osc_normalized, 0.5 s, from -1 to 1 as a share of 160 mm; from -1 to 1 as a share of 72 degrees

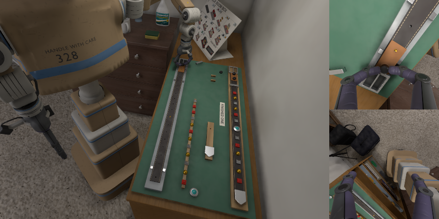R 307 -236 214, 0 1 -100, -100 1 0, 126, tips 0 -74 146, 0 74 147. L 120 555 39, 0 0 -100, -33 -94 0, 14, tips 0 17 130, 0 -14 131. Base. Camera 772 -194 757, -47 45 -76, 65 76 4

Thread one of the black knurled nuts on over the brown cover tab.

[0.000, 0.000, 0.000, 0.000, 0.000, 0.000, -1.00, 0.000, 0.000, 0.000, 0.000, 0.000, 0.000, 0.001, -0.004, -0.014, 0.000, 0.001, -0.153, 1.00, 0.000, -0.013, -0.004, 0.000, 0.017, -0.009, 0.000, 0.000, 0.000]
